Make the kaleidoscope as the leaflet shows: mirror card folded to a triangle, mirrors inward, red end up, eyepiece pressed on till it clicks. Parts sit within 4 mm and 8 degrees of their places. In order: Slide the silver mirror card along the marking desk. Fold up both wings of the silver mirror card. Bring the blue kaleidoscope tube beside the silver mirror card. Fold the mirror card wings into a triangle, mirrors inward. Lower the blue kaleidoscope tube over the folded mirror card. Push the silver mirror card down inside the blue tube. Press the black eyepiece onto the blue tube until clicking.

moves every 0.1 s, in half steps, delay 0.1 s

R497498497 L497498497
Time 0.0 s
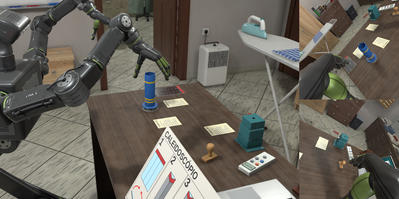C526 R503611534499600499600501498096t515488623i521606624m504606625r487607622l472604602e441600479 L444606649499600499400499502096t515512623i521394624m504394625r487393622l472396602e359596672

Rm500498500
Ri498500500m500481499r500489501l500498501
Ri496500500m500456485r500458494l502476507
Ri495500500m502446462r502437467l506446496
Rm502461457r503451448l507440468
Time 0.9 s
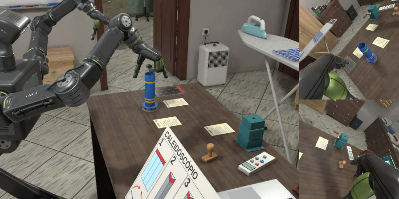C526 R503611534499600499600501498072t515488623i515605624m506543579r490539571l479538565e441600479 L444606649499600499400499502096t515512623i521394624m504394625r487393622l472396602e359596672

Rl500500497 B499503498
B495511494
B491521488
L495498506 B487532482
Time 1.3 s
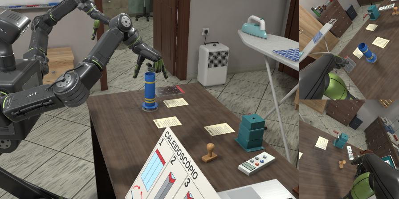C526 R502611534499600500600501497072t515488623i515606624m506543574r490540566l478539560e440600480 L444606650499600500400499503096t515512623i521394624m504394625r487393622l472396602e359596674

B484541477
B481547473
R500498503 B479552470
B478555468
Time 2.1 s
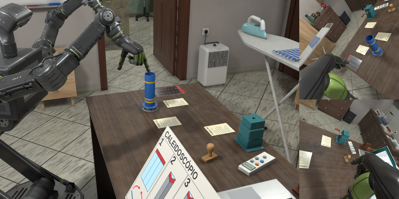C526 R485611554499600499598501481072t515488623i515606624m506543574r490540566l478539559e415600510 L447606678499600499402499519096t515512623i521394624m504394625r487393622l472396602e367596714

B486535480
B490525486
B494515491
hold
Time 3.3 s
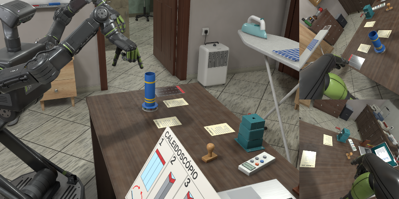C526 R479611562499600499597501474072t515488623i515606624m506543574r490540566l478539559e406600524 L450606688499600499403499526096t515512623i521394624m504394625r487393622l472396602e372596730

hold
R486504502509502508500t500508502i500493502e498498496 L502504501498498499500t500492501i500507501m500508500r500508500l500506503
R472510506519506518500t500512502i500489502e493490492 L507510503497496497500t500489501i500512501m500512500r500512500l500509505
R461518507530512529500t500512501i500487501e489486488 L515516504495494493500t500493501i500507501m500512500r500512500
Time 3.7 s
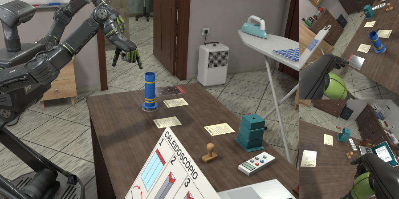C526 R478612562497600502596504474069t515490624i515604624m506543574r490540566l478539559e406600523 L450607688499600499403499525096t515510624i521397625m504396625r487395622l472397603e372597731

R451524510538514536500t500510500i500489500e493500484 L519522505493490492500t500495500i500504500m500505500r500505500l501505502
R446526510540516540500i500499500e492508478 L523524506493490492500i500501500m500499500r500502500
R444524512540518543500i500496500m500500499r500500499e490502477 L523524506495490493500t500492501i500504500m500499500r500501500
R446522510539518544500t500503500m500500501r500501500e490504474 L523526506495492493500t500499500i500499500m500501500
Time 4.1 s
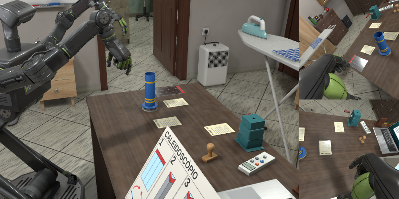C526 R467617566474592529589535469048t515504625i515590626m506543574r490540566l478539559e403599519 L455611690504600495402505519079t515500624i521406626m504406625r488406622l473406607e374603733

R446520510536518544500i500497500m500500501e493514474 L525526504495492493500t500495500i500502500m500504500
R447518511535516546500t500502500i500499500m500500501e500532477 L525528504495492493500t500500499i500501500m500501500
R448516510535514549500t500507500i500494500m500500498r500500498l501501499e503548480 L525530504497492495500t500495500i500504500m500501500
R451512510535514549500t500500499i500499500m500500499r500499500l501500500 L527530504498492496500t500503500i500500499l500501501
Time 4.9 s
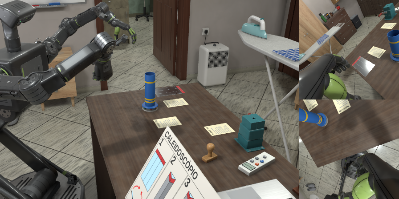C526 R444621573442531575534593488038t515510625i515583626m506543574r490540565l479539559e401614508 L468626692513599490401513507075t515498625i521407626m504408625r488407622l473407608e378613735

R463494501530506552500 L533534501498494499500
R468490498529506554500 L534534499498494499500
R473486496527506553500 L535534498500494500500
R476484491526504554500 L538534497502494501500
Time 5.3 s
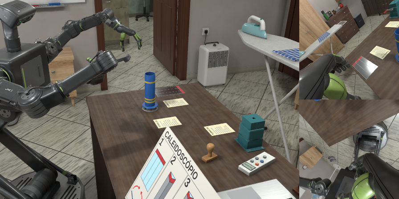C526 R436619574443489581494599509043t515507625i515586626m506543574r490540566l479539560e400625503 L475634692514598489401514502076t515499625i521408626m504408625r488407622l472406607e383617734

R482482488523502554500e486538486 L540534499502494501500
R487480484523502554500e486536486 L540536499502494501500
R488478480522500556500e486534486 L540534499502494501500
R493478477519496556500 L541532497500494503500
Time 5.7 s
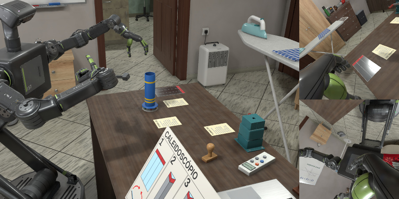C526 R433613572457454578456586527043t515507625i515586626m506543574r490540566l479539560e397634500 L485642692513599490401513498076t515499625i521408626m504408625r488407622l472406607e395632731

R500480472517494555500 L541530497502494504500
R505482468519494556500 L541532497503494503500
R506484467519492556500 L541532497503494503500
R508490465517488555500 L539528496503494503500
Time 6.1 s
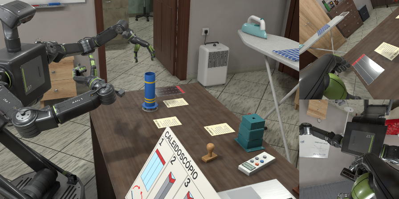C526 R434608566481430569423554534043t515507625i515586626m506543574r490540566l479539560e393642497 L494650692511599491401510493076t515499625i521408626m504408625r488407622l472406607e405641725

R509496463517486555500 L538526494502492504500
R512502463517486555500e476528488 L537524496502492504500
R510508465517484552500e474524487 L535522498503494503500
R509516463517482552500 L535522498503494503500
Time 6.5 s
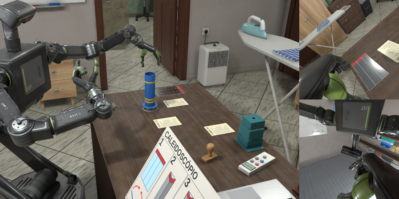C526 R438607558508419559406513530043t515507625i515586626m506543574r490540566l479539560e388648495 L503657691508599493401507488076t515499625i521408626m504408625r488407622l472406607e413645718

R508522465519482553500 L532522495503492503500
R505528468520482552500 L529520495503492503500
R503534471521480550500 L528518497502494501500
R500542474522478549500 L527518496502494501500
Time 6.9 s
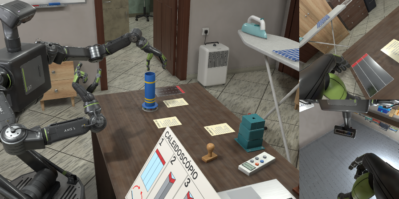C526 R441612550533421551406470516043t515507625i515586626m506543574r490540566l479539560e381655492 L511662691505600495402504483076t515499625i521408626m504408625r488407622l472406607e419647712

R497548475524476547500e462526490 L525516494502494501500
R495554478526476547500e460524489 L522516495503494500500
R492556481525478546500 L519514495503494500500
R490562484528478545500 L519516495502494501500
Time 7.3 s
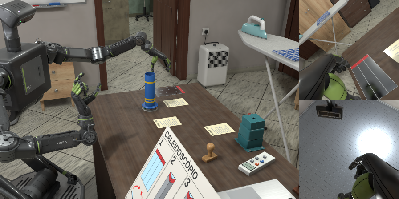C526 R442622545554429545423437492043t515507625i515586626m506543574r490540566l479539560e372662489 L517666690504600496402503479076t515499625i521408626m504408625r488407622l472406607e423648707

R486562486529478544500 L519514495502496501500
R485566490530480542500 L517514495502496501500
R482566491531482541500 L514512496503494500500
R481568492533480542500e462518500 L514514496
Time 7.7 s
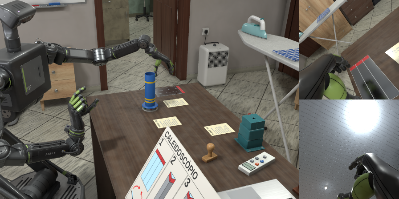C526 R440637542569441541452420465043t515507625i515586626m506543574r490540566l479539560e362668488 L522670690503600497403502475076t515499625i521408626m504408625r488407622l472406607e427649703

R481570492534480540500e463514498 L514512496502496501500
R480572497534484540500e463516501 L512512494502494501500
R478574498536486542500e462518503 L512514494
R476576498539488541500e462516503 L511512496501496498500
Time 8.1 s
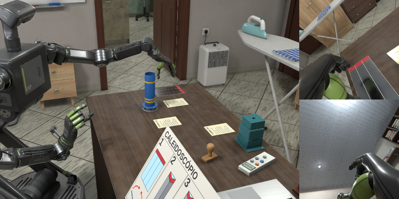C526 R437654540581455538485422440043t515507625i515586626m506543574r490540566l479539560e353672488 L525674689502600499404502472076t515499625i521408626m504408625r488407622l472406607e429649699

R474578500539488541500 L509512495501496498500
R474578500539490541500 L511512496501496498500
R474580500540492543500 L511512496502496501500
R473578502540496543500 L509512495502496501500
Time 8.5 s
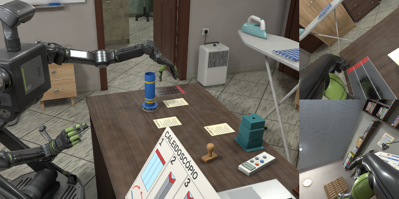C526 R432672540589471535513443419043t515507625i515586626m506543574r490540566l479539560e345675489 L528677688503600499405502469076t515499625i521408626m504408625r488407622l472406607e431649696

R473578502539498541500e475506503 L509510495501496498500
R473580502537500543500e479504501 L509510495501496498500
R473576502537500543500e479502501 L508510496
R478562502532500533500 L505508497500498500500
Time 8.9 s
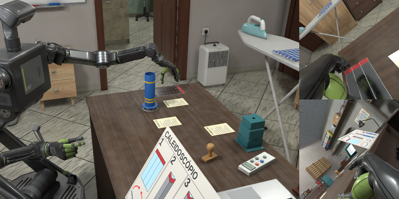C526 R427691540595492531528477407043t515507625i515586626m506543574r490540566l479539560e339677490 L530680687502600500406502466076t515499625i521408626m504408625r488407622l472406607e433649693

R483544502522500523500 L504506498500498500500
R492522501512500514500
hold
L498496499
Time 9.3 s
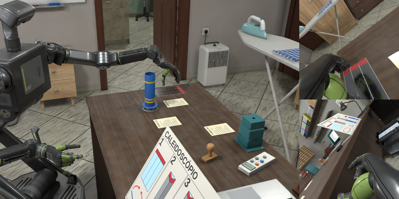C526 R423702540595505531531500405043t515507625i515586626m506543574r490540566l479539560e336677490 L532682687502600500406502465076t515499625i521408626m504408625r488407622l472406607e434649691

hold
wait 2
R497496497 L497496500
L496494499
hold
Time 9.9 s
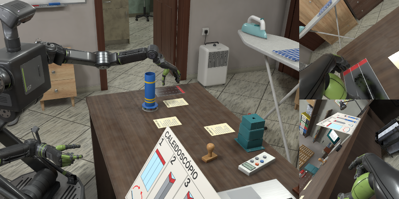C526 R423702540595505531531500405043t515507625i515586626m506543574r490540566l479539560e336677490 L532682686502600500406502465076t515499625i521408626m504408625r488407622l472406607e434649691

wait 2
Lm500494500r500494499l501495498
Ll500498499
Lm500494500r499495499l498499499
Lm501494500r498495499l497499500
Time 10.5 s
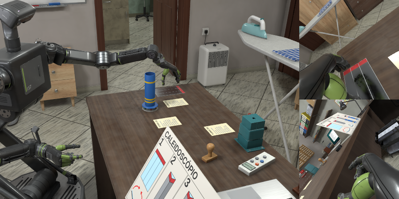C526 R423702540595505531531500405043t515507625i515586626m506543574r490540566l479539560e336677490 L531682686502600500406502465079t515499625i521408626m504403625r488402621l473403606e434649691

Lm501494500r498495499l498499500
Lm500494499r499495499l499498499
Lm500494499r500495499l499498499
Lm500494499r500495499l499498499
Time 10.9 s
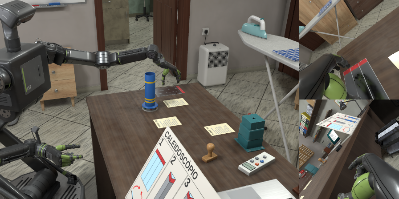C526 R423702540595505531531500405043t515507625i515586626m506543574r490540566l479539560e336677490 L531682686502600500406502465082t515499625i521408626m505396625r486397620l471405607e434649691

Lm500494499r500495498l499498499
Lm500494499r500495498
Lm500494499r500495498l500498499
Lm500494499r499495498l500498499
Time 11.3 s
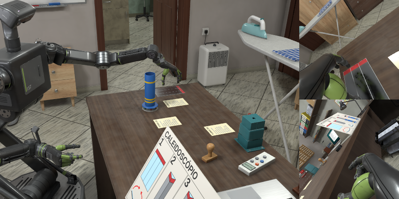C526 R423702540595505531531500405043t515507625i515586626m506543574r490540566l479539560e336677490 L531682686502600500406502465086t515499625i521408626m505388624r486390618l471406608e434649691

Lm500482493r498483492l499494497
L497500500m500482492r498483491
L497506500m500482491r499485491l498494497
L497508500m500487492r499490494l498494497
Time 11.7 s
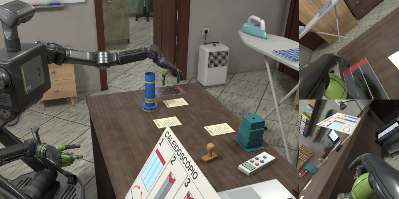C526 R423702540595505531531500405043t515507625i515586626m506543574r490540566l479539560e336677490 L531682686502600500406502465095t515499625i521408626m505370618r484374610l471404607e433650691

L497508500m500490493r500493496l498494497
L498506499m500492495r500494496l498494497
L500506500501498498500m500494496r500495496l498494497
L497508500m500495497r499495496l499494497
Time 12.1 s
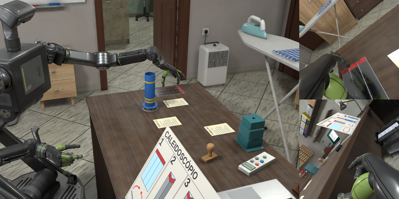C526 R423702540595505531531500405043t515507625i515586626m506543574r490540566l479539560e336677490 L531685687502600500406502465096t515499625i521408626m505355609r483363604l469400605e433651691

L497508500m500495496r499496497l499494496
L499506502m500495496r499496497l499495496
L497508500m500497497r500498498l498495496
L497508500l498495496
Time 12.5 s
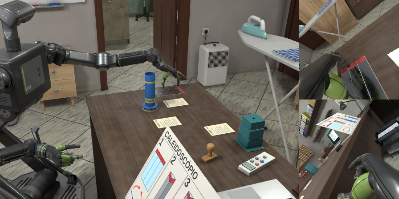C526 R423702540595505531531500405043t515507625i515586626m506543574r490540566l479539560e336677490 L531687687503600501407503464096t515499625i521408626m505348603r482356598l468394602e433652691

L497506500l498495496
L498506499l498495496
L498508499l499495496
L497508500l499495496
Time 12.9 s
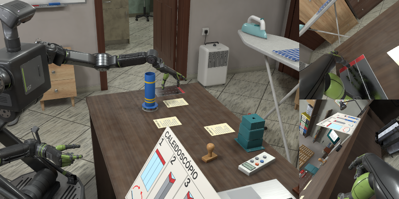C526 R423702540595505531531500405043t515507625i515586626m506543574r490540566l479539560e336677490 L531689687503600501407503464096t515499625i521408626m505347602r482355598l467392600e432653691

L497508500l499495496
L500508500l498495496
L500508500l498495496
L498506499l498495496
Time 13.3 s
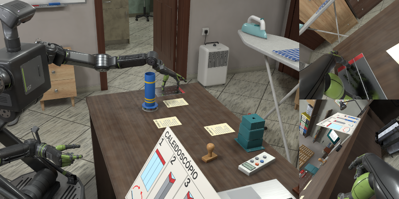C526 R423702540595505531531500405043t515507625i515586626m506543574r490540566l479539560e336677490 L531692687503600501407503464096t515499625i521408626m505347602r482355598l466388597e432654691

L497508500l499495495
L497496500l499495495
Ll498495495
Ll498496495
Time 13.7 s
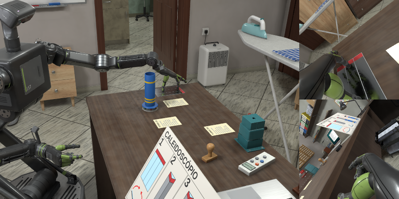C526 R423702540595505531531500405043t515507625i515586626m506543574r490540566l479539560e336677490 L531692687502600501407502464096t515499625i521408626m505347602r482355598l464383592e432654691

Ll498496495
Ll499496495
hold
L498500499l498496495
